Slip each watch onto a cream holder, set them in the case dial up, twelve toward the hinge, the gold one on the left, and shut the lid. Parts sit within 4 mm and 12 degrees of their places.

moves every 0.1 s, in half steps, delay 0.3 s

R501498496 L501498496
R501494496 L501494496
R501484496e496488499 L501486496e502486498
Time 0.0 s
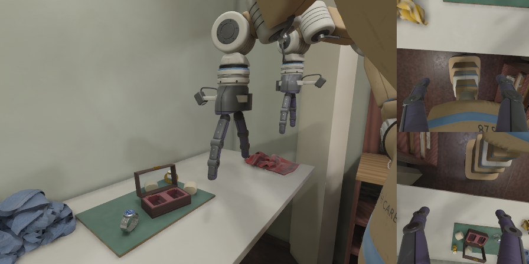C509 R568523405500600500444500417126t500426646i500574647e623459402 L517532350500600500556500583126t500575646i500426647e526466292

R501472496e498474500 L501474496e503470496
R501460496e498462502 L501460496e505458497
R503450496e496456497 L501450496e509454498
R501442496e494452491 L501444496e513454497
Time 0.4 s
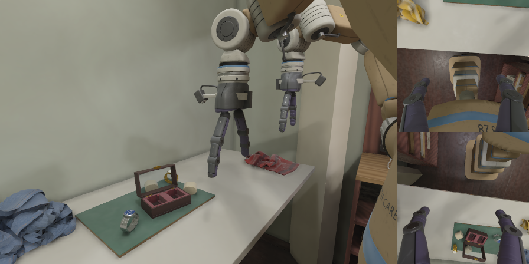C509 R568520405500600500444500417126t500426646i500574647e623456402 L517530350500600500556500583126t500575646i500426647e527462291

R501444496e494452491 L501444496e511454498
R500452498e496456497 L501452496e504456499
R500456498e498458502 L500456498e502458500
R500458498e496460501 L501458496e502460500
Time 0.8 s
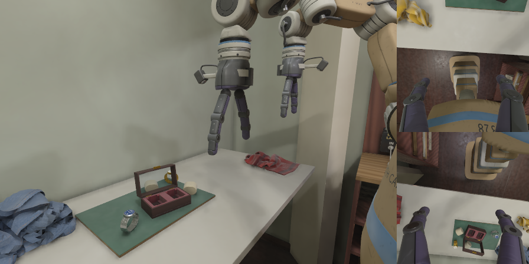C509 R568509405500600500444500417126t500426646i500574647e623446400 L517519350500600500556500583126t500575646i500426647e530452290

R501454496e496458499 L501454496e502458500
R501454496e496458499 L501454496e502458500
R499456496e496458499 L501456496e502458500
R501458496e496458501 L501458496e500458500
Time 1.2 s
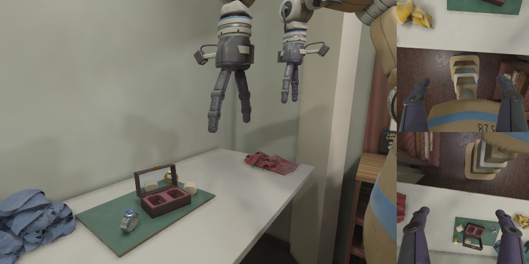C509 R568500406500600500444500417126t500426646i500574647e623437400 L517509350500600500556500583126t500575646i500426647e531442290

R501456496e498458502 L501458496e500458500
R501452496e496458499 L501454496e502458500
R501454496e496458499 L501454496e502458500
R501456496e496460501 L501456496e502460500
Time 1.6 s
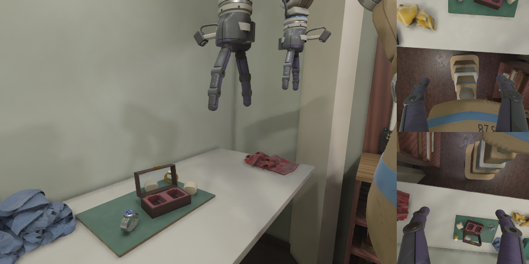C509 R568491405500600500444500417126t500426646i500574647e622428400 L517500350500600500556500583126t500575646i500426647e531433289

R501460496e497460505 L501462496e498460500
R501472496e499466512 L501472496e494462501
R501484496e498480510 L500484498e496478501
hold
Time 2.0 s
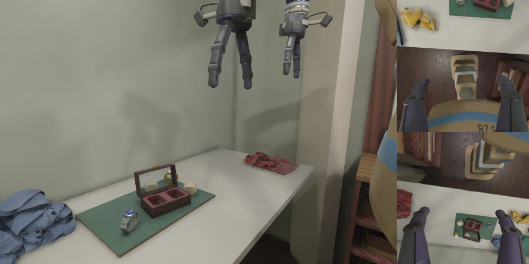C509 R568482405500600500444500417126t500426646i500574647e622419400 L517492350500600500556500583126t500575646i500426647e531423289

L501498496
R501496496
hold
hold
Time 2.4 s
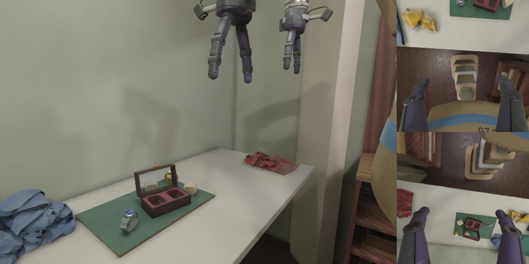C509 R568480405500600500444500417126t500426646i500574647e623416401 L517490351500600500556500583126t500575646i500426647e531420289

B500499503
B500496509
B500492519
B501488528
B501485537
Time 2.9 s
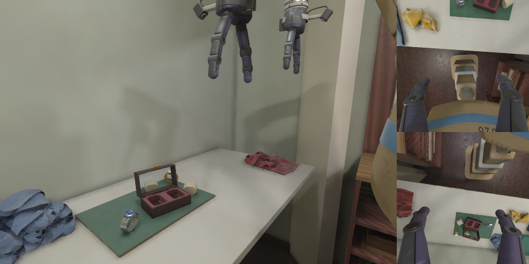C509 R567480405500600500445500417126t500426646i500574647e622416402 L516490350500600500555500584126t500575646i500426647e532420288

B501481547
B502478555
B502475561
B502472567
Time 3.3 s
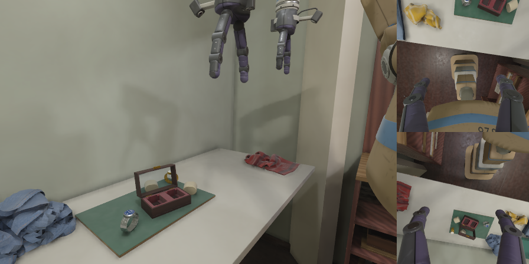C509 R558480408500600500456500410126t500426646i500574647e615416411 L515490347500600500544500590126t500575646i500426647e537420288

B503470573
B503469576
B503467581
B503465584
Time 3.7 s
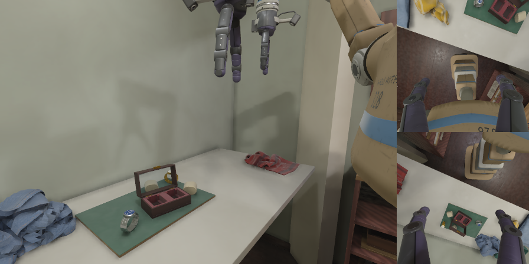C509 R543480411500600500475500403126t500426646i500574647e599416424 L514490342500600500525500597126t500575646i500426647e546420288

B504466583
B504467581
B503466581
B503468577
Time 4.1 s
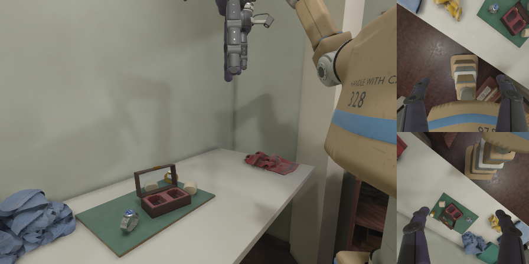C509 R525480409500600500499500400126t500426646i500574647e576416435 L514490335500600500500500600126t500575646i500426647e558420291

B503470574
B503472569
B502475562
B502477555
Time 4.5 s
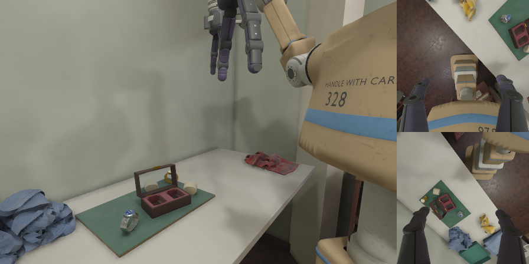C509 R509480403500600500522500403126t500426646i500574647e552416440 L515490329500600500478500597126t500575646i500426647e569420296

B501480548
B501484540
B501488531
B501491521
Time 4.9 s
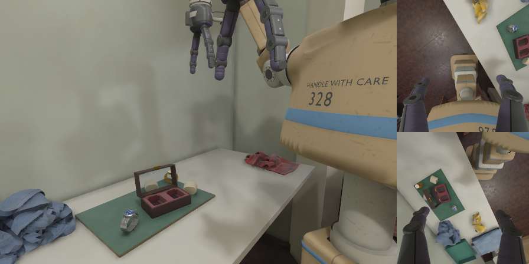C509 R500480398500600500536500407126t500426646i500574647e535416441 L516490325500600500464500593126t500575646i500426647e575420301

B500494512
hold
hold
hold
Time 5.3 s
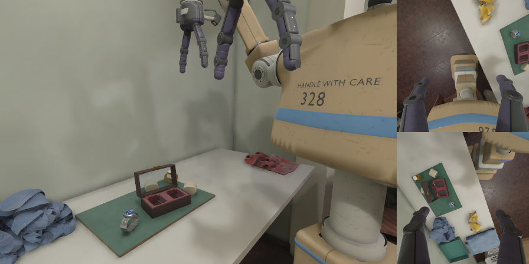C509 R496480395500600500543500410126t500426646i500574647e528416440 L517490323500600500457500590126t500575646i500426647e578420303

hold
hold
hold
R504500499
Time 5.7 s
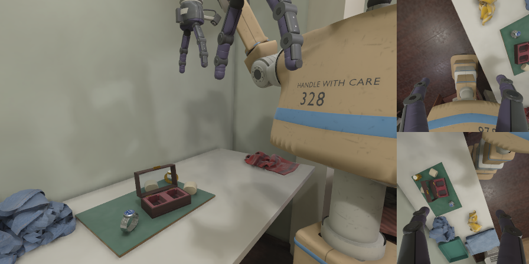C509 R496480395500600500543500409126t500426646i500574647e528416440 L517490323500600500457500590126t500575646i500426647e578420304

R503504496498500498500
R502510492499500496500
R501518488497500493500
R501528486496500491500e460524504
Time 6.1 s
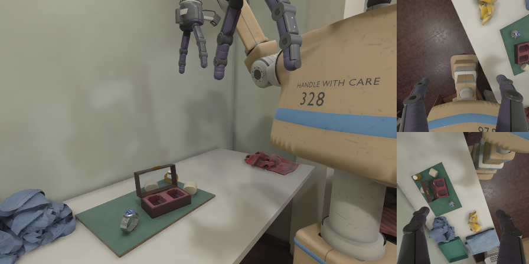C509 R496481395501600500542499409126t500426646i500574647e527417441 L517490323500600500457500590126t500575646i500426647e578420304

R501536484494502489500e449532508
R499542484493504486500e445538509
R502546480491504484500e445546511
R505552478490506481500e442556512
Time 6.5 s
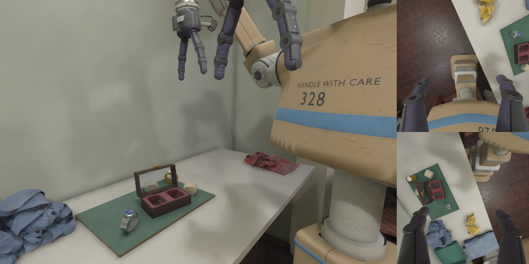C509 R496487392508600497542494409126t500426646i500574647e519421441 L517490323500600500457500590126t500575646i500426647e578420304

R505558478488510479500e439566518
R504562480486514477500e440576524
R506566483485518476500e445584529
R507566485485522476500e453590531
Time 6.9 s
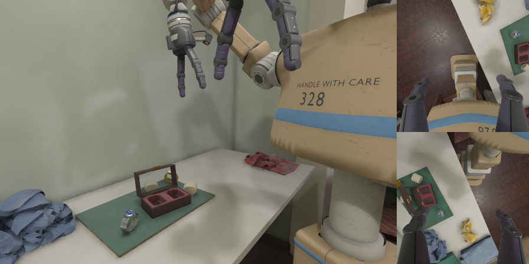C509 R496499388521597489536482408126t500426646i500574647e507432444 L517490323500600500457500590126t500575646i500426647e578420304

R506566489485528474500e462596537
R506568493487534475500e473600541
R504570501489540473500e486600548
R500570510491544474500e499598553
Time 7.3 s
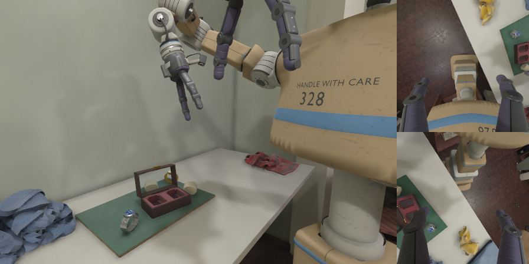C509 R497515384537589473512466407126t500426646i500574647e497451451 L517490323500600500457500590126t500575646i500426647e578420304

R497568522495548474500e513592556
R495568532501552478500e524584560
R495568542506554479500e535566558
R494570556510558480500e548558561
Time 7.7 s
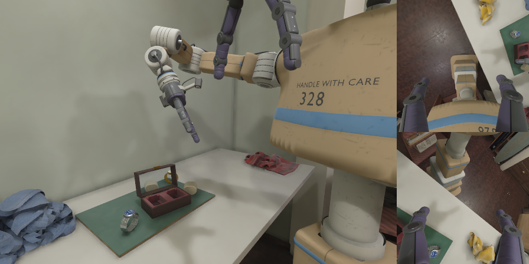C509 R496529386542580457479463410126t500426646i500574647e497472462 L517490323500600500457500590126t500575646i500426647e578420303

R494566568514558481500e555544559
R495566581518560483500e557528561
R495560591523558486500e560510554
R498552598527554489500e556494546
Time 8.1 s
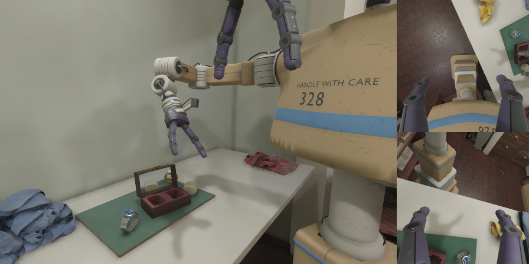C509 R493545400532578447434478428126t500426646i500574647e506484475 L517490323500600500457500590126t500575646i500426647e578420303

R501544602530552492500e553480538
R502536607532548494500
R503524603533542497500
R504514599533538499500e531458517 Le494504507
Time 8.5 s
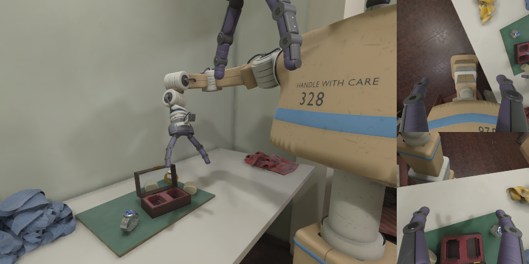C509 R492556419519585451412493454126t500426646i500574647e519483486 L517490323500600500457500590126t500575646i500426647e578420303

R505506595533534501500e529450510
R503500591533530501500e520450504
R502494580532524503500e512454501
R500490569528520504500e504454493
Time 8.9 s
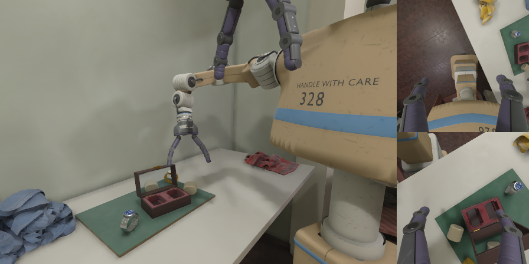C509 R491560440509594468402502480126t500426646i500574647e527474491 L517490323500600500457500590126t500575646i500426647e578421303

R500488559526516503500e500462492
R500486549522514503500e498468491
R498486536518510504500e496476491
R500488529516506503500e494482491
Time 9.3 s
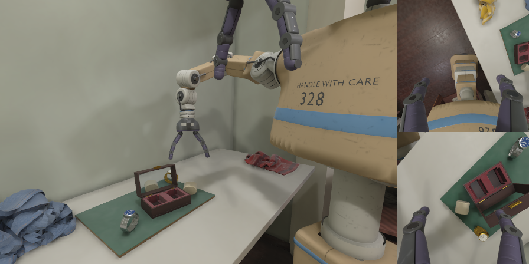C509 R490559457503599488400503496126t500426646i500574647e529464490 L517490323500600500457500590126t500575646i500426647e578420303

R500490518512504502500e495486493
R502492511
R503494505502502500500
hold
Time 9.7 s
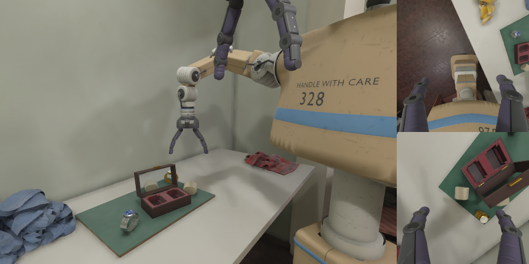C509 R489557463501600499400501502126t500426646i500574647e529459488 L517490323500600500457500590126t500575646i500426647e578421303

hold
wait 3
R505494497
hold
hold
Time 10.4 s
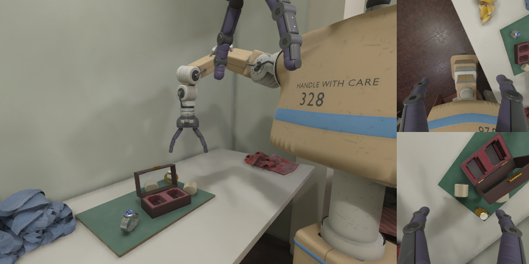C509 R489557464500600500400500503126t500426646i500574647e529459488 L517490323500600500457500590126t500575646i500426647e578421304

hold
R501502506t500509500i500491500
R499508514t500512500i500488500
R496514520t500511500i500489500
R495518525t500508499i500490499
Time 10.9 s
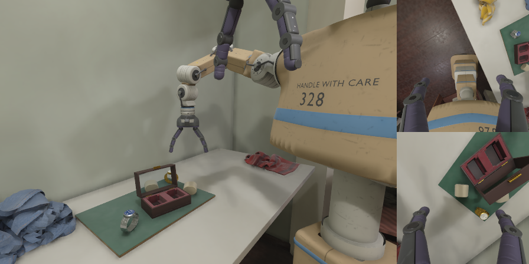C509 R490557464500600500400500503126t500426646i500573647e529458488 L517490323500600500457500590126t500575646i500426647e578421303

R491524531t500506500i500489500
R491530535502500502500t500505500i500489500
R491536533t500506500i500488500
R494542527t500507500i500490500
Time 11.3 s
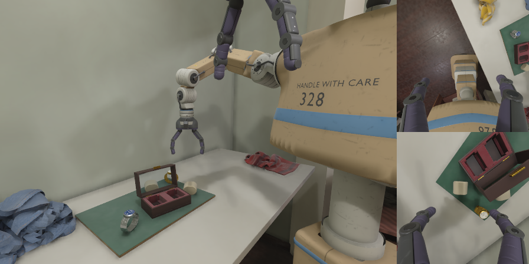C509 R487561470501600500400501503098t500442646i500556647e528461488 L517490323500600500457500590126t500575646i500426647e578421303

R499548514t500508500i500496500
R506550501t500508500i500497500
R511546486t500502500i500499500
R517542475t500503500i500486499
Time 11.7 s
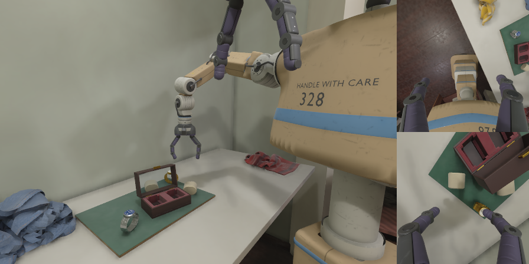C509 R486570476500600500400500503080t500448646i500545647e526467489 L517490323500600500457500590126t500575646i500426647e578421303

R521536468t500501500i500499500
R520532463500502500500t500503500
R517524467t500503500
R516518473
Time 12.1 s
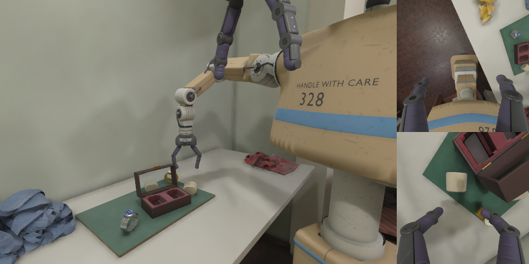C509 R488581471500600500400500503066t500454646i500537647e525474489 L517490323500600500457500590126t500575646i500426647e578421303

R512514480
R512510484
hold
hold
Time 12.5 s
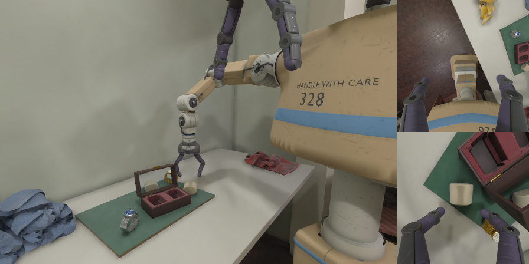C509 R491586466500600500400500504069t500457646i500542647e524479489 L517490323500600500457500590126t500575646i500426647e578421303

hold
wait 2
R502496500
hold
hold
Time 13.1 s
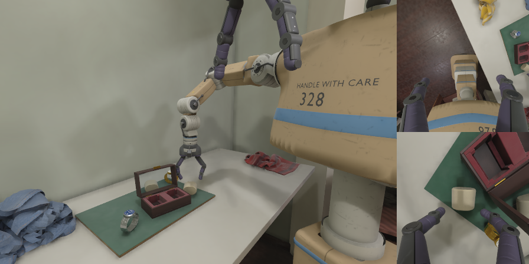C509 R491587465500600500400500504069t500457646i500542647e524480489 L517490323500600500457500590126t500575646i500426647e578421303

hold
R502508498t500502500i500496500
R502522498t500509499i500487499
R502532498t500503500i500495500
R502534500t500499500i500502500
R502530498
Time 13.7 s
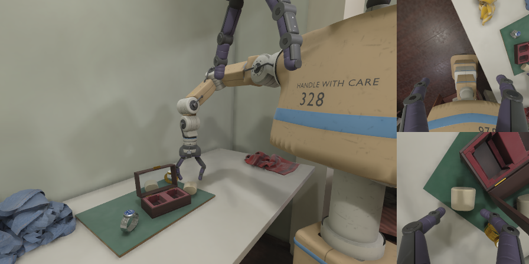C509 R491590465500600500400500504057t500462646i500535646e523482489 L517490323500600500457500590126t500575646i500426647e578421303

R503522496
R502510498
hold
hold
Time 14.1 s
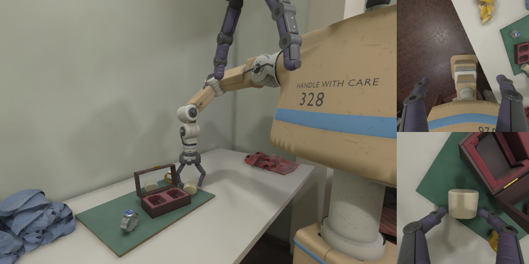C509 R491596465500600500400500504063t500459646i500539647e523488488 L517490323500600500457500590126t500575646i500426647e578421303

hold
Rt500505500i500495500
R504498499
Rt500505500i500495500
R502498498t500505500i500495500
Rt500501500i500499500
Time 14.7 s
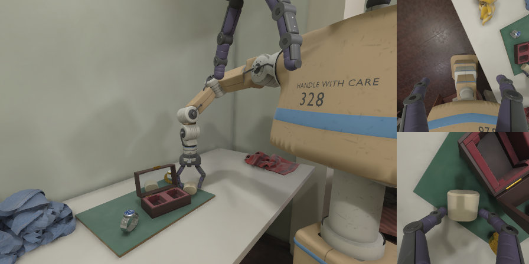C509 R491597465500600500400500504057t500463646i500537647e523489488 L517490323500600500457500590126t500575646i500426647e578421303

Rt500506499i500490498
R502494500t500513497i500481495
R503480505t500518496i500474493
R501464515500502502500t500517496i500476494
R498458538500508502500t500518496i500474494
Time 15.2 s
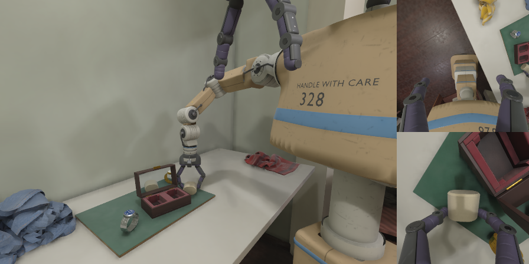C509 R491597465500600500400500504052t500465646i500534646e523489488 L517490323500600500457500590126t500575646i500426647e578421303

R494458566500514500500
R492462586500522500500
R489468594498526500500
R482470596498528500500
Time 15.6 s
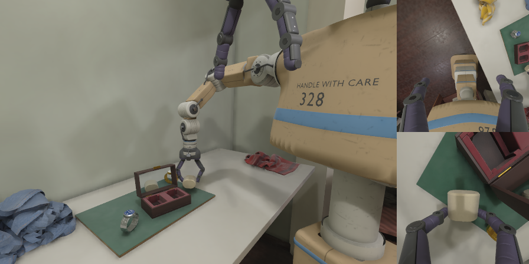C509 R490590473500600500400500510051t500466646i500533646e524479489 L517490323500600500457500590126t500575646i500426647e578421303

R475474591500528502500
R459480577502524502500
R446484560502520502500
R451490539500516500500
